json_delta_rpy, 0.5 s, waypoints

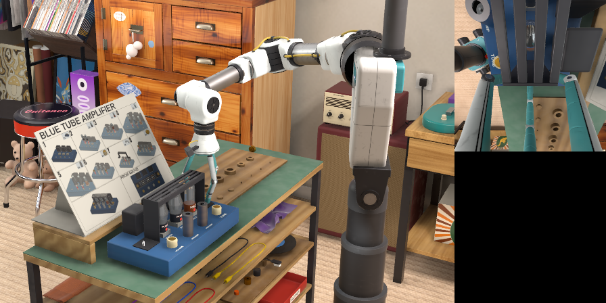R 457 -184 77, 0 2 -100, 60 -80 -1, 22, tips 0 -17 199, 14 9 199, -17 9 200. Base. Camera 149 1747 992, 12 -92 -37, -99 -13 1

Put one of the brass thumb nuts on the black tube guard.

{"arm": {"position": {"x": 1.8, "y": -3.7, "z": 0.5}, "rotation": {"roll": 23.7, "pitch": 1.1, "yaw": 18.0}, "grip": 0.19, "thumb": {"thumb_x": 0.0, "thumb_y": -5.3, "thumb_z": 0.0}, "index": {"index_x": 5.9, "index_y": 2.6, "index_z": 0.7}, "middle": {"middle_x": -2.9, "middle_y": 2.2, "middle_z": 0.0}}, "base": {"forward": 0.1, "left": 0.0, "turn_left": 0.0}}
